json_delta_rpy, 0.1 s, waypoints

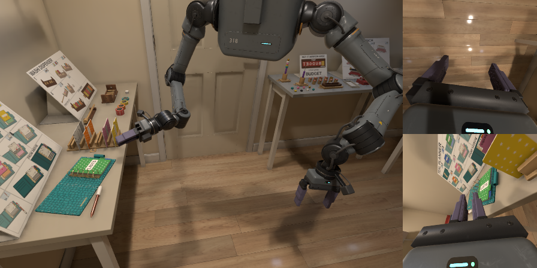R 529 -364 862, 87 -49 -11, -34 -41 -84, 16. L 413 355 746, 15 -5 -99, 42 -90 11, 94. Base. Camera 1033 215 1361, -76 -35 -55, -42 91 1

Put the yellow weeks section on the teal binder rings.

{"right": {"position": {"x": -14.3, "y": -6.0, "z": 10.0}, "rotation": {"roll": -5.9, "pitch": 1.7, "yaw": 7.4}}, "left": {"position": {"x": 0.3, "y": -0.1, "z": 0.3}, "rotation": {"roll": 0.1, "pitch": 0.0, "yaw": 0.0}}}
